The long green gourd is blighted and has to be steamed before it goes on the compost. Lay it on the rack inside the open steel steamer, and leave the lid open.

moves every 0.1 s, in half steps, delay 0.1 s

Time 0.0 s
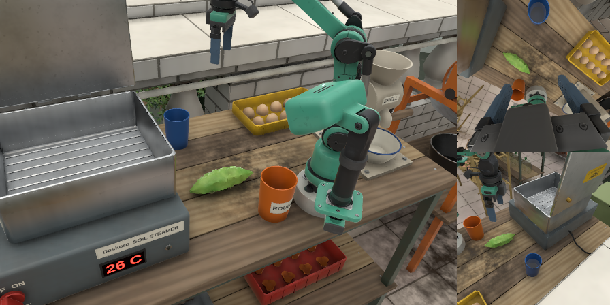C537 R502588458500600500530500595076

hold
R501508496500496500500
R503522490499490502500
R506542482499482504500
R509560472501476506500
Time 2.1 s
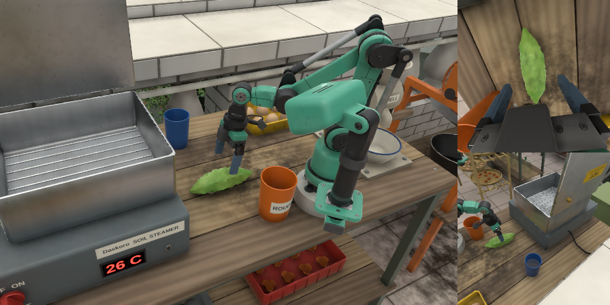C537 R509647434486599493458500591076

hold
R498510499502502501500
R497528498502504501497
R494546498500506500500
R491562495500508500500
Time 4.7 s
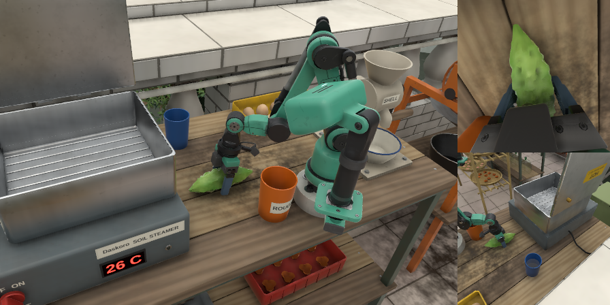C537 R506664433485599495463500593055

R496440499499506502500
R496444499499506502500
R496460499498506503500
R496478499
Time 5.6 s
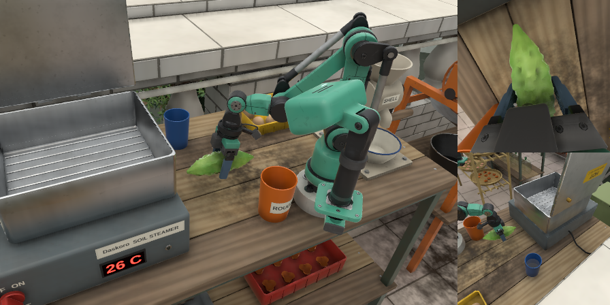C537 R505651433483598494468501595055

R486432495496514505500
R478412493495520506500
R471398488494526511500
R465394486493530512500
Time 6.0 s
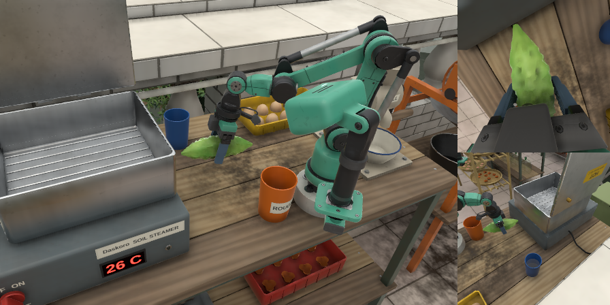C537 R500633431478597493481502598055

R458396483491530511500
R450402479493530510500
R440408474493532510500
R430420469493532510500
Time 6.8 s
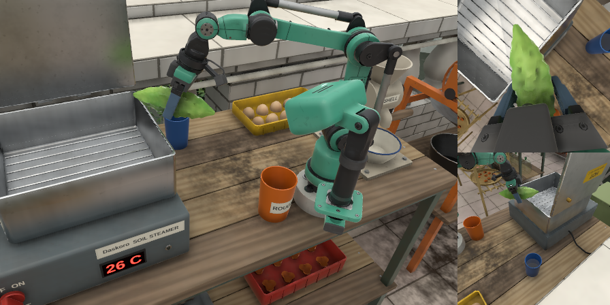C537 R473601418464593496523513596055

R398492452494530505500
R403512453493530502500
R424546461495530496500
R446574476499528492500
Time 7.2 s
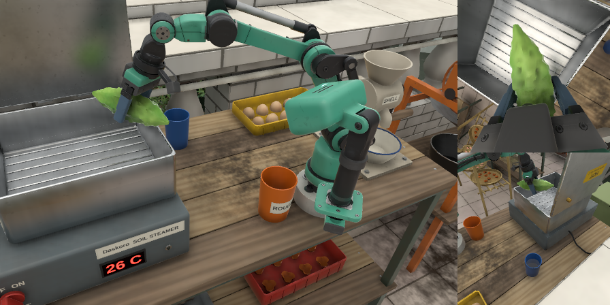C537 R455604409463593500543517588055

R472588494505522481500
R490588507506516472500
R502580514506510469500
R503570515505506474500
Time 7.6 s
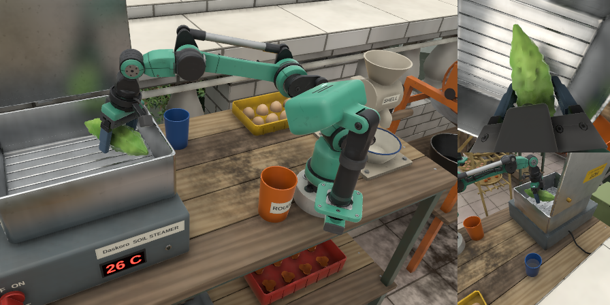C537 R451621409479597507556506583055

R503556510503502482500
R502542504502500491500
R502532501501500496500
R500524500
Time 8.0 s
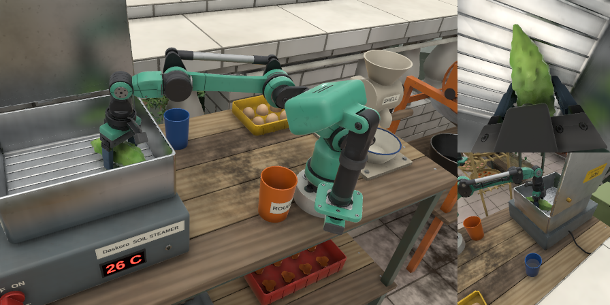C537 R452631411487599509557500582055

R500512500
R500504500500500500497
hold
hold
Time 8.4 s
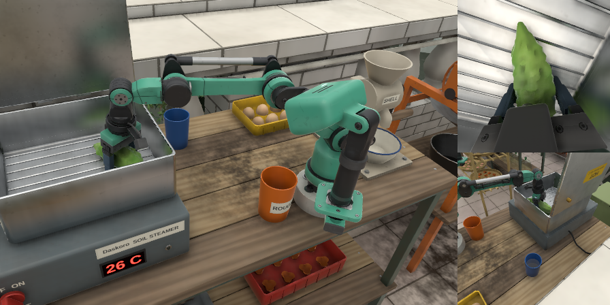C537 R452633411488599510557499582055

hold
hold
hold
hold
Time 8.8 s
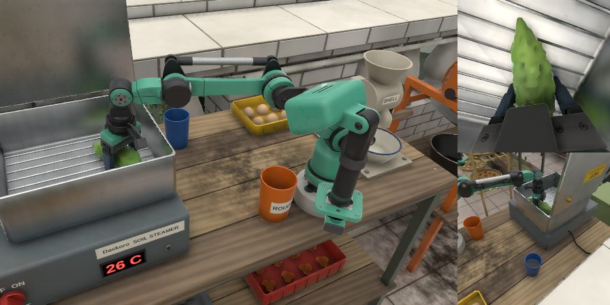C537 R451633411488599509557499582054

R500500500500500500522
hold
hold
hold
hold
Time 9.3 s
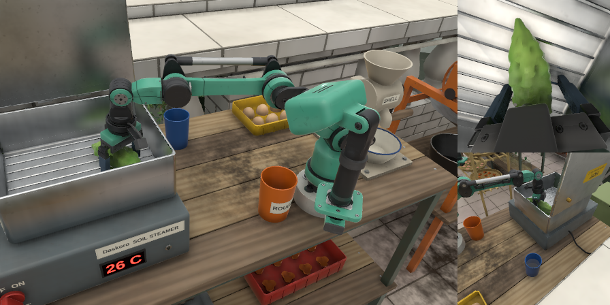C537 R451633411488599509557499582076

hold
R500492500
R501478498
R501458498501498506500
R500438500502496514500
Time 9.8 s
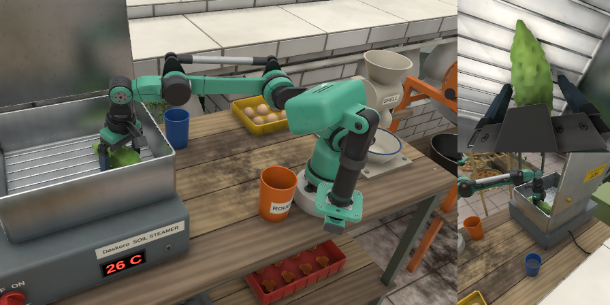C537 R452631411488599509557499582076

R498420503501496521500
R496412505502496527500
R498410506500496530500
R504414505496498528500
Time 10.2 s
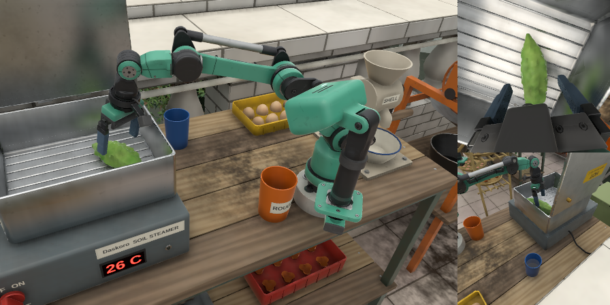C537 R451616411475596510555506584076

R509430505493502520500
R514454501491506508500
R513476500
hold
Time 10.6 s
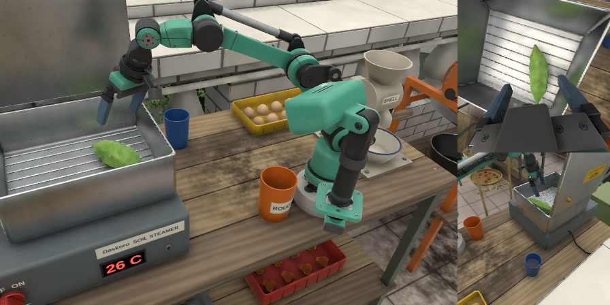C537 R453601412462592506554517582076

R500498500498500499500
hold
hold
hold
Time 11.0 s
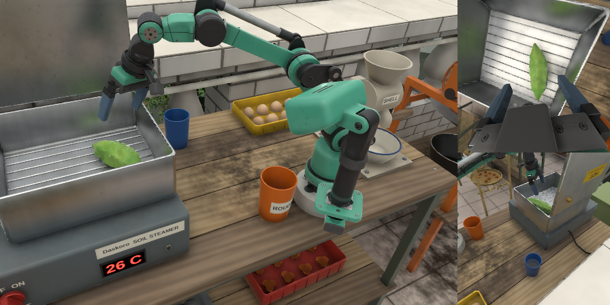C537 R454600412462592505555518582076

hold
hold
hold
hold
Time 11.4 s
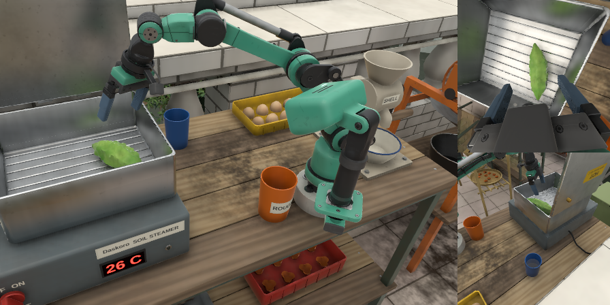C537 R454600412462592505555518582076

hold
hold
hold
hold
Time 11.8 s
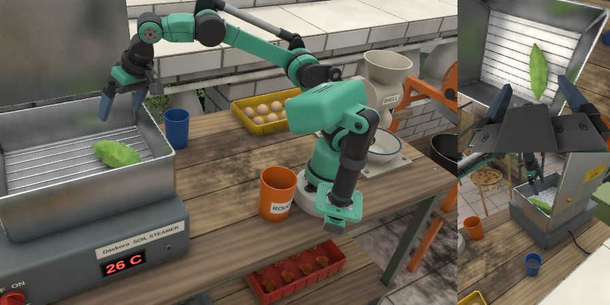C537 R454600412462592505555518582076

done
